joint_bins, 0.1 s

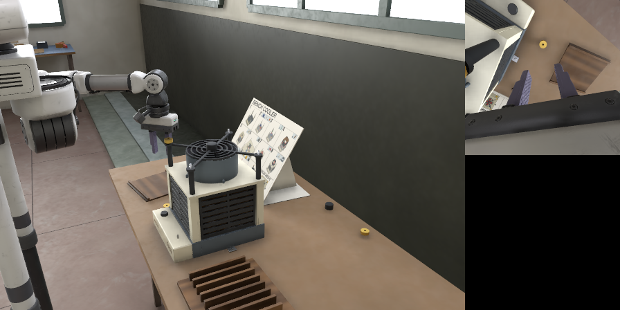R joints -99 93 87 127 86 90 106, 553 217 221, 0 0 -100, -71 71 0, 40. Torso joints 690. Base. Camera 248 -990 725, 38 83 -40, 90 -43 -2

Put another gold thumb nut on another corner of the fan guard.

128 123 139 127 139 122 111 98 128 128 128 128
